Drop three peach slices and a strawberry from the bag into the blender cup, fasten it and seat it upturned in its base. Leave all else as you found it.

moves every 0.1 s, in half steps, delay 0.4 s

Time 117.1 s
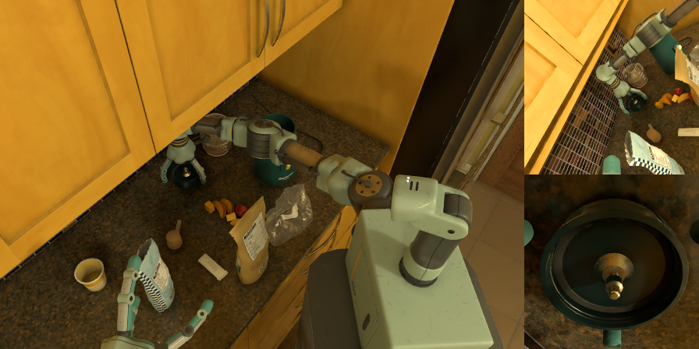C552 R440790483500600500497500400127t500428647i562536647m438536647e506723458 L461672323521507598596520478142t500582647i571459647m429459647e490723253

Rt500501500i496497500m504498500
Rt500502500i496497500m504498500
Rt500503500i496497500m504498500
Rt500503500i496498500m504498500
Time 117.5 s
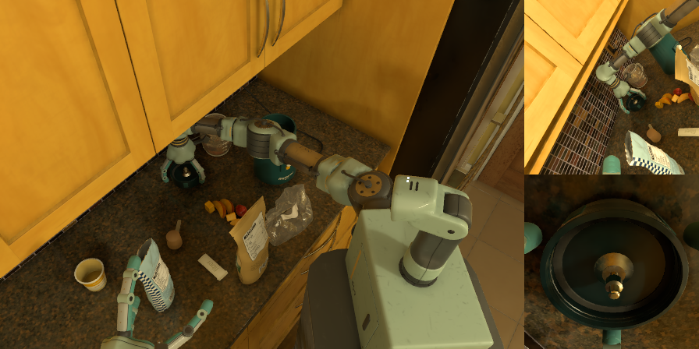C552 R440790483500600500497500400116t500435647i557533647m442533647e506723458 L461672323521507598596520478142t500582647i571459647m429459647e490723253

Rt500503500i500501500m504498500
Rt500503500i501501500m504497500
Rt500503500m504497500
Rt500503500m504497500
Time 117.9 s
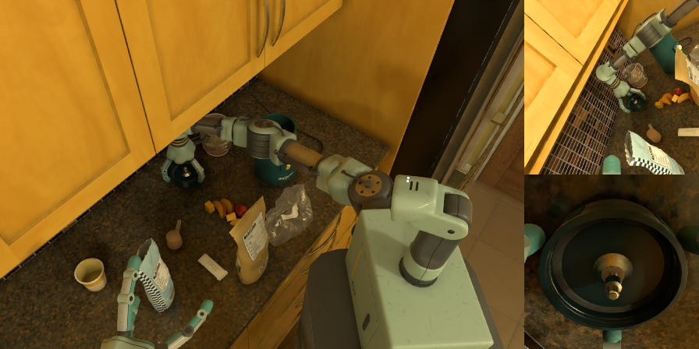C552 R440790483500600500497500400109t500437647i554531647m446531647e506723458 L461672323521507598596520478142t500582647i571459647m429459647e490723253

Rt500499500i499499500m501499500
Rt500508500i488493500m510494499
Rt500518499i477486498m522487497
Rt500525498i470482496m530482495
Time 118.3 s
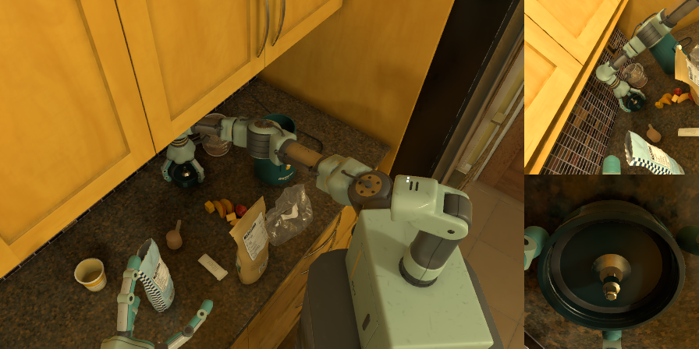C552 R440790483500600500497500400103t500440647i553531647m451529647e506723458 L461672323521507598596520478142t500582647i571459647m429459647e490723253

Rm529483495
hold
hold
hold
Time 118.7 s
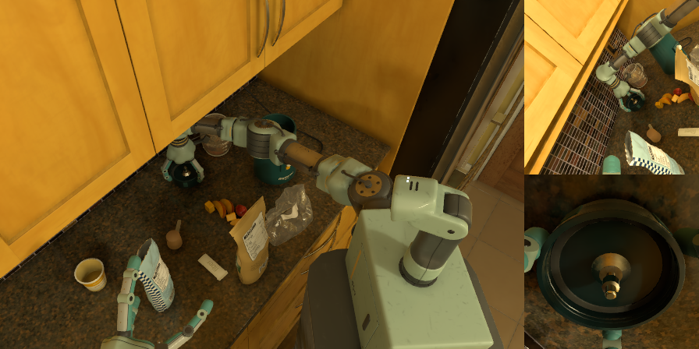C552 R440790483500600500497500400099t500442647i550529647m452528646e506723458 L461672323521507598596520478142t500582647i571459647m429459647e490723253

hold
hold
R507496498
hold
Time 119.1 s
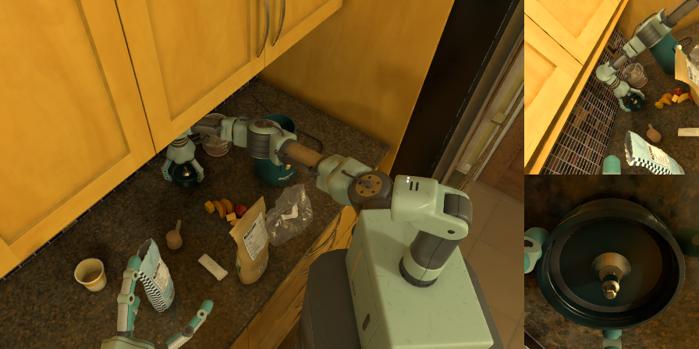C552 R440790482500600500497500400097t500442647i550529647m453527646e506723458 L461672323521507598596520478142t500582647i571459647m429459647e490723253

R507494496m527482495
hold
hold
hold
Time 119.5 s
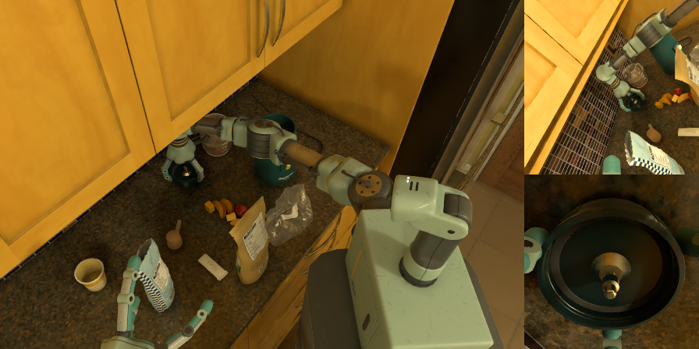C552 R440790483500600500497500400097t500442647i550529647m453527646e506723458 L461672323521507598596520478142t500582647i571459647m429459647e490723253

hold
hold
hold
R505496497
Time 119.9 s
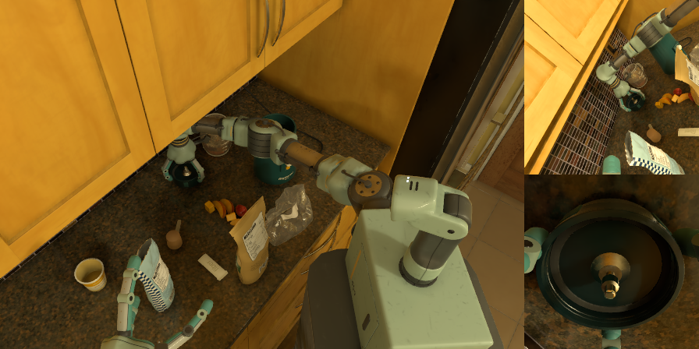C552 R440790483500600500497500400097t500442647i550529647m453527646e507723458 L461672324521507598596520478142t500582647i571459647m429459647e490723253

hold
hold
hold
Ri473482496
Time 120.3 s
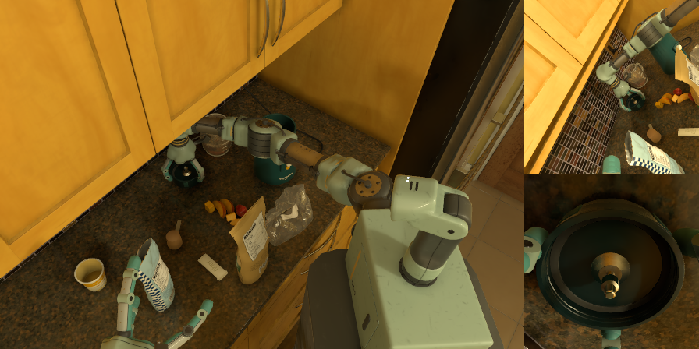C552 R440790482500600500497500400097t500442647i550529647m453527646e507723458 L461672323521507598596520478142t500582647i571459647m429459647e490723253

hold
hold
hold
hold
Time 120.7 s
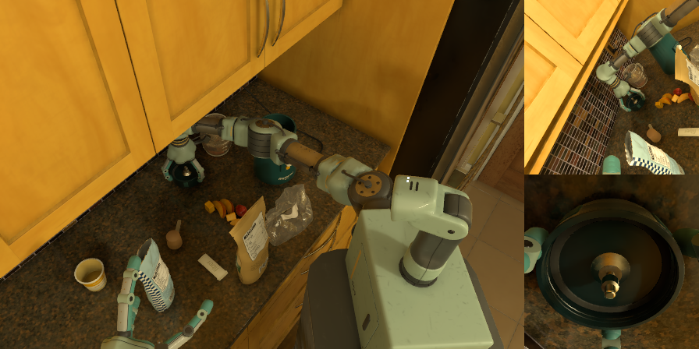C552 R440790482500600500497500400097t500442647i550529647m453527646e507723458 L461672323521507598596520478142t500582647i571459647m429459647e490723252

hold
hold
hold
hold
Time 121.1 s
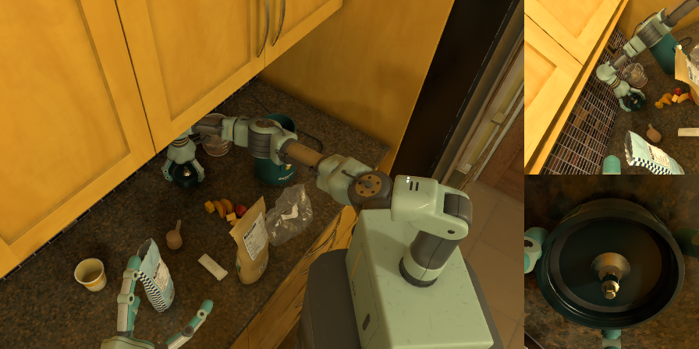C552 R440790482500600500497500400097t500442647i550528647m453527646e507723458 L461672323521507598596520478142t500582647i571459647m429459647e490723253

hold
hold
hold
hold
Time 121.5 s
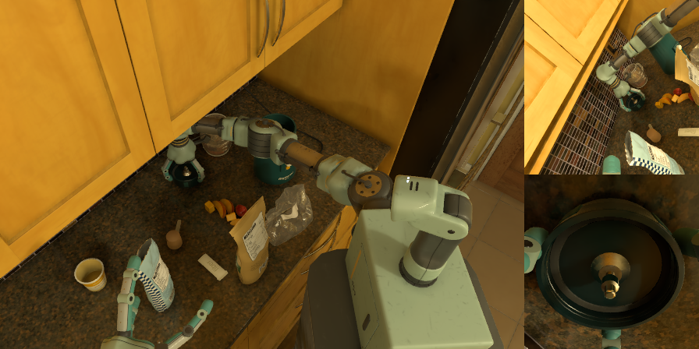C552 R440790482500600500497500400097t500442647i550528647m453527646e507723458 L461672323521507598596520478142t500582647i571459647m429459647e490723253

hold
hold
hold
R508472492 L505502503501502496500t500493500i494503500m506503500
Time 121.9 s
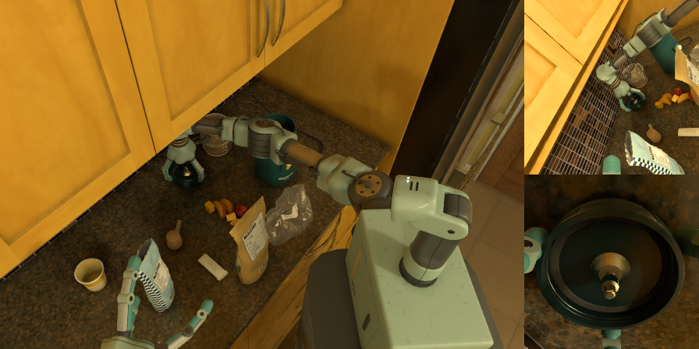C552 R440790482500600500497500400097t500442647i550528647m453527646e507723458 L461672323521507598596520478142t500582647i571459647m429459647e490723253

R514452487498502501500 L508506508502502492500t500491501i494503501m506503501
R517438475493510504500i473481496m527482495e527476532 L511510515504504486500t500492503i489506504m511506504
R518440463484518506500e535474534 L512514518505504483500t500500499i499501500m501501500
R518452447475528510500e539484535 L515518522505506481500t500500499i499501499m501501499
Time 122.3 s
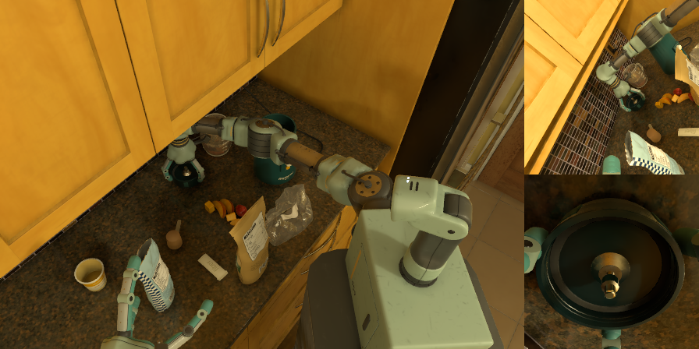C552 R440790482500600500497500400097t500442647i550528647m453527646e507723458 L461672323521507598596520478142t500582647i571459647m429459647e490723253

R514464438467534514500 L516522527506508477500
R512472431463540515500 L515524529505508474500t500497500i499501499m501501499
R510476428461542517500 L515524531505508472500t500496499i498501499m502501499
R510478428461542517500 L514524533505508472500t500489501i486508502m514508502
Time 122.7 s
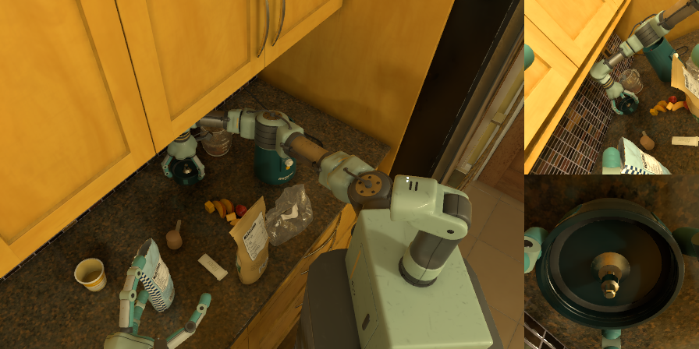C552 R442782479498600496491496400097t500441647i550528647m453526647e512720463 L462674326523504597596513477130t500574648i563464649m437464649e490726254

R510478428460542519500 L516524533507510473500t500499500i499501500m501501500
R511476426460542519500 L517526531507510473500t500494501i491505501m509505501
R513472427461542517500 L517526531507508473500t500504499i505497498m495497498
R514466423459542516500 L517526531505508472500
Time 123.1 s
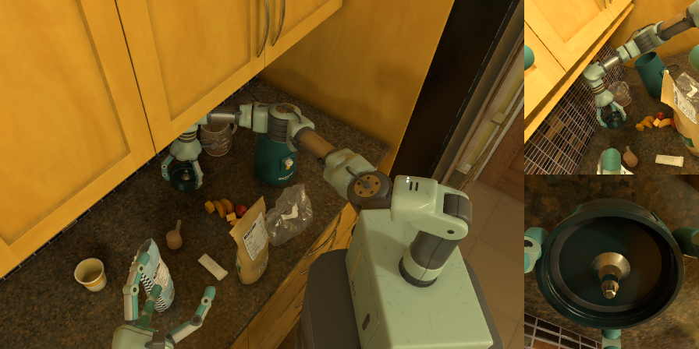C552 R443778469488597481474478406097t500441647i550528647m453526647e521719470 L464678330527499596596502473126t500571647i562464647m438464647e491732259

R516458422459542514500m526481495 L517526531505508472500
R520448416457542514500 L517526531505508472500
R523436413455542513500 L517526531507508473500
R526422410454540511500 L516526533507508473500
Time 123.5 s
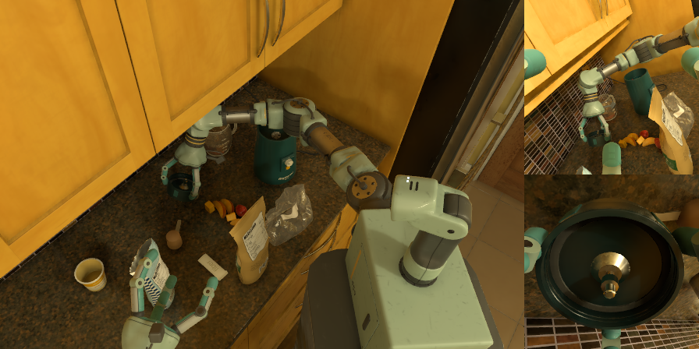C552 R444775456470588464456453423097t500441647i550528647m453526647e531719475 L466682336531490594594486468115t500567647i556468647m444468647e492740264

R528412406452538508500 L516524533507510473500
R530402407452536508500 L516524533507510473500
R532396407455534507500 L517526531505510472500e521540545
R534390410455530505500 L517526531505508472500
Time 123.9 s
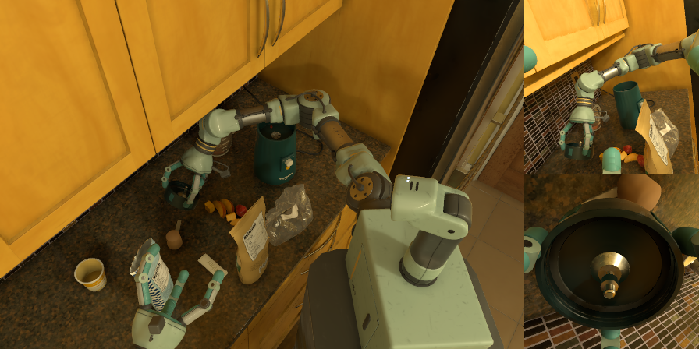C552 R445767443453576454445435448097t500441647i550528647m453526647e542716480 L468687342533483593589473463123t500570647i560466646m440466646e494747270

R536388410458528504500 L517526531505508472500
R539386413459524500500 L516526533507508473500
R543388414460522494500 L516526533507508473500
R549388416460518486500 L516524533507508473500
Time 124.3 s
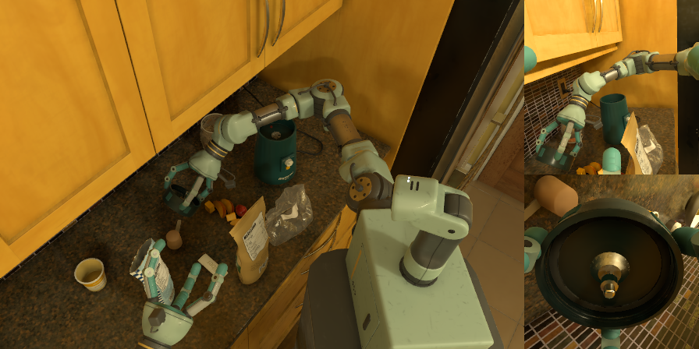C552 R449751428440561448441423478097t500441647i550528647m453526647e550709482 L471691347535474590582461457123t500570647i560465646m440465646e498753276

R552388418460516479500 L517524531505508472500
R559390422462512470500 L517526531505508472500
R567392426464508464500 L517526531505508472500
R571398432466502454500i474481496 L516526533507510473500
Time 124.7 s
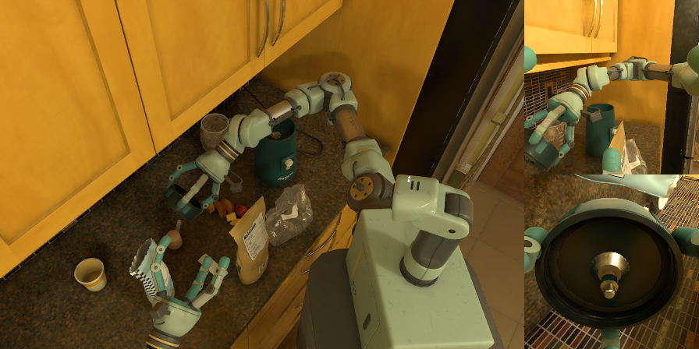C552 R454734415433549445439421504097t500441647i550528647m453526647e554704483 L473695353534466588573451453123t500570647i560465646m440465646e502760282

R576404437469496451500 L517524531507510473500
R577412443472492447500 L517524531505508474500
R576418447472488447500 L515522529504506476500
R573422451475486446500e442494485 L514518524504506478500e520516520
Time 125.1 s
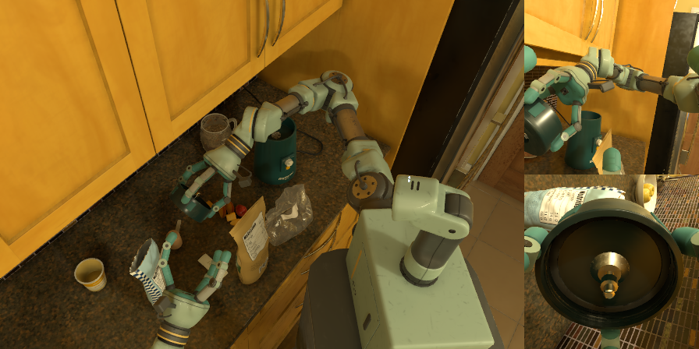C552 R463717402436547439428434524097t500441647i550528647m453526647e553702483 L475699358532459585562441448123t500570647i560465646m440465646e508766288

R570426454476486448500e446490484 L513516520505506483500e525518531
R560436460480488456500 L511512515504504486500
R550448467484492465500 L510510511503504488500
R532466479489494479500 L507504506
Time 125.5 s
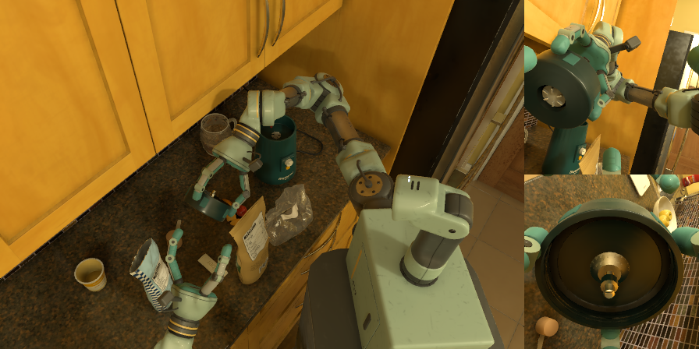C552 R475703393453552429413462530097t500441647i550528647m453526647e546703482 L477703363530452583551435444123t500570647i560465646m440465646e513771294

hold
hold
hold
hold
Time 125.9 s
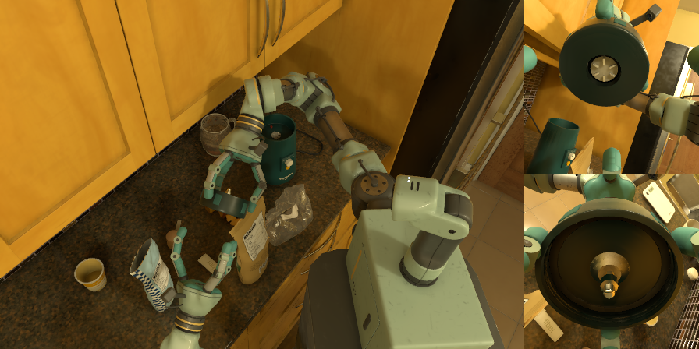C552 R484694387470553421405487527097t500441647i550528647m453526647e538701480 L478706366528448581544432441123t500570647i560465646m440465646e517774298

hold
hold
L505496497
R501498496 L507494496
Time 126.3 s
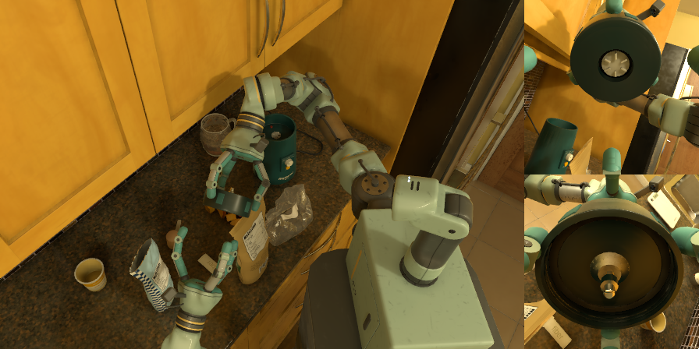C552 R486693386473552419404490526097t500441647i550528647m453526647e537701479 L478706366528448581543432441123t500570647i560465646m440465646e518774298

Ri475480496m526481495
hold
R502498499 L503496497
hold
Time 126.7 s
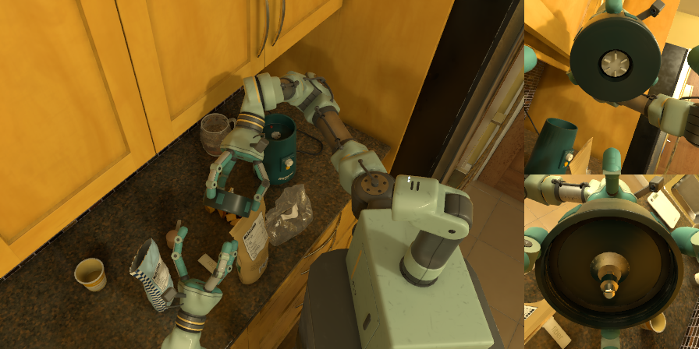C552 R485693386473552419404490526097t500441647i550528647m453526647e537701479 L478706366528448581543432441123t500570647i560465646m440465646e518774298

hold
hold
hold
R503496497
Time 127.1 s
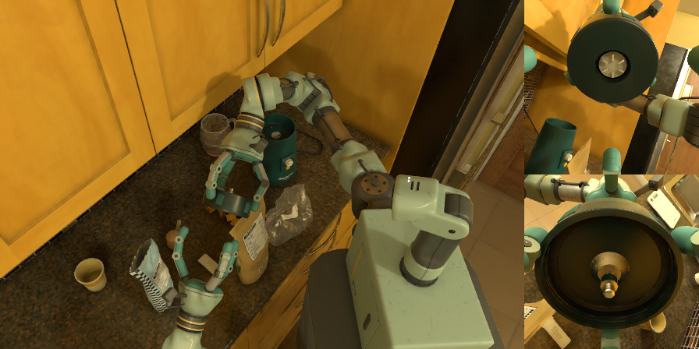C552 R485693386473552419404490526097t500441647i550527647m453526647e537701479 L479705366528448581543432441123t500570647i560465646m440465646e518774298

hold
hold
hold
hold
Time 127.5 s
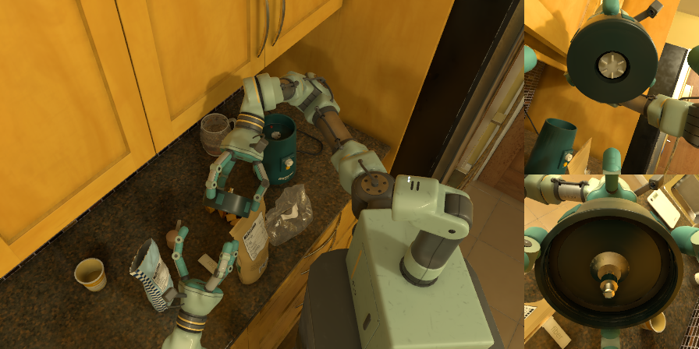C552 R485693386472552419404490526097t500441647i550527647m453526647e537701479 L479705366528448581543432441123t500570647i560465646m440465646e518774298

hold
hold
hold
hold
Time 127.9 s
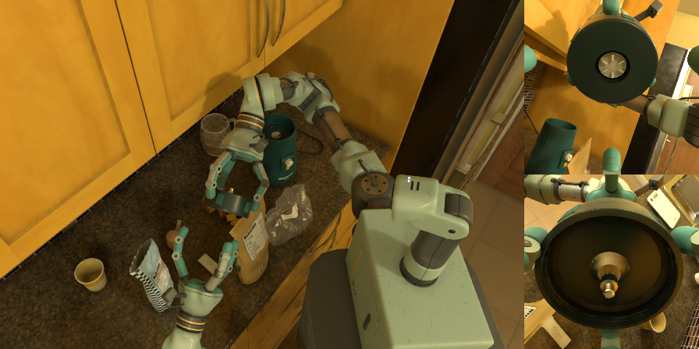C552 R485693386473552419404490526097t500441647i550527647m453526647e537701479 L479705366528448581543432441123t500570647i560465646m440465646e518774298

hold
hold
hold
hold
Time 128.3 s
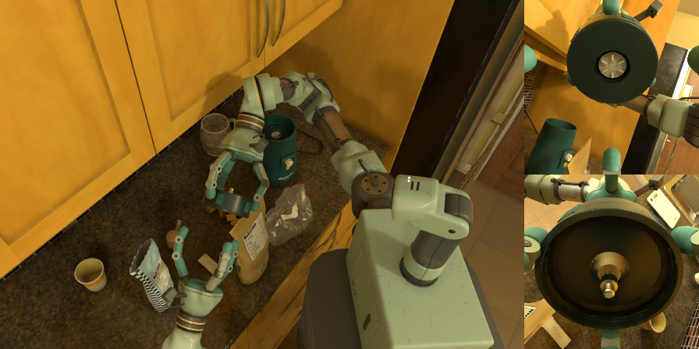C552 R485693386473552419404490526097t500441647i550527647m453526647e537701479 L479705366528448581543432441123t500570647i560465646m440465646e518774298

hold
Rm525480495
hold
hold
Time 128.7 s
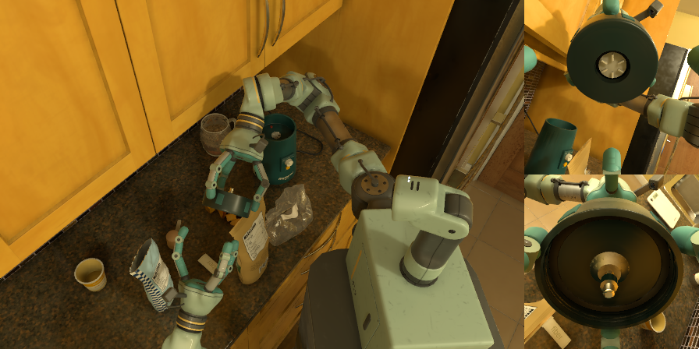C552 R485693386473552419404490526097t500441647i550527647m453526647e537701479 L479705366528448581543432441123t500570647i560465646m440465646e518774298

hold
hold
hold
hold
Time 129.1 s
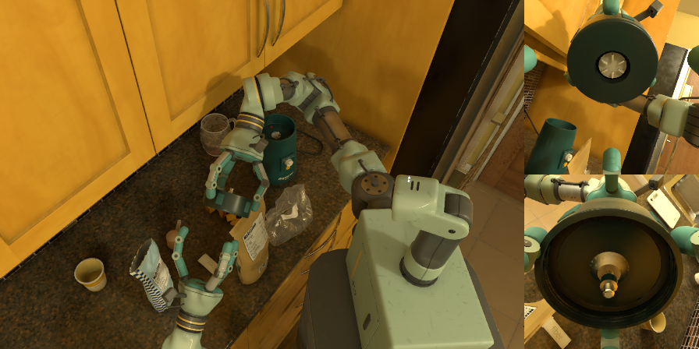C552 R485693386473552419404490526097t500441647i550527647m453525647e537701479 L479705366528448581543432441123t500570647i560465646m440465646e518774298

L504496501
L510486517
L518474536
L521466547
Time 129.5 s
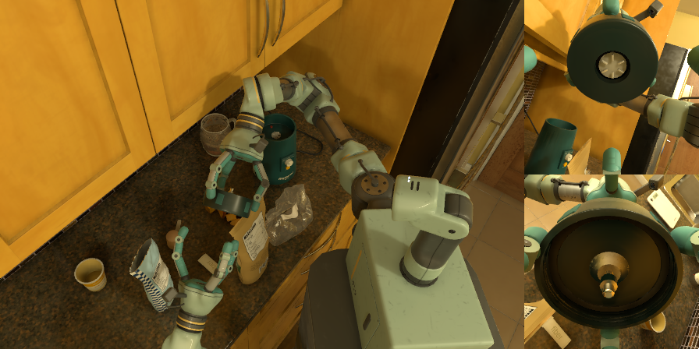C552 R485693386473552419404490526097t500441647i550527647m453525647e537701479 L479705366528448581543432441123t500570647i560465646m440465646e518774298

L522464549e492486529
L520466544e487484517
L519468540e486484513
L517470538e483484508
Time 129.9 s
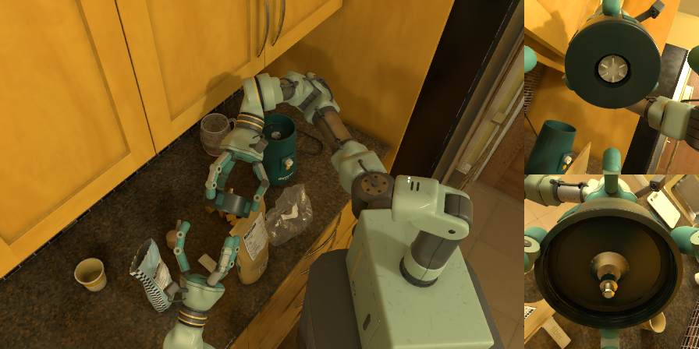C552 R485693386473552419404490526097t500441647i550527647m453525647e537701479 L480703369528448581543432441123t500570647i560465646m440465646e518774300

L516472533e483484504
L512480524e485488500
hold
hold
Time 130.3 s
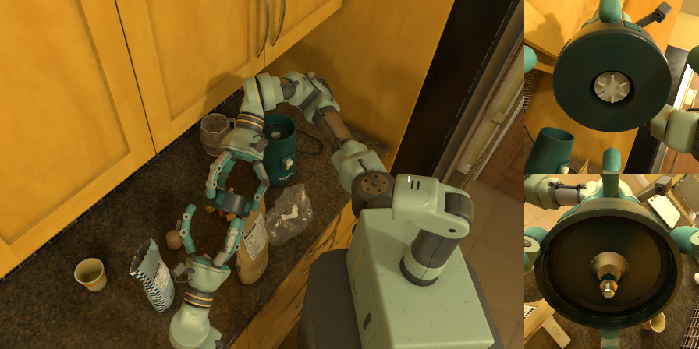C552 R485693387472552419404490526097t500441647i550527647m453525647e537701479 L483698377528448581543432441123t500570647i560465646m440465646e517772304

hold
hold
hold
hold
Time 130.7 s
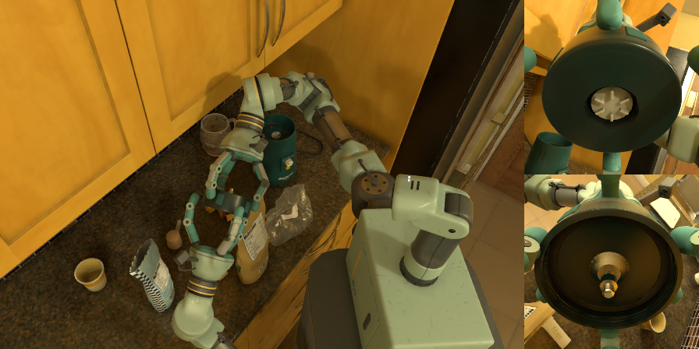C552 R485693386473552419404490526097t500441647i550527647m453525647e537701479 L484696381528448581543432441123t500570647i560465646m440465646e515770304

hold
Lt500494500i495503500m505503500
Lt500493500
Li495503500m505503500
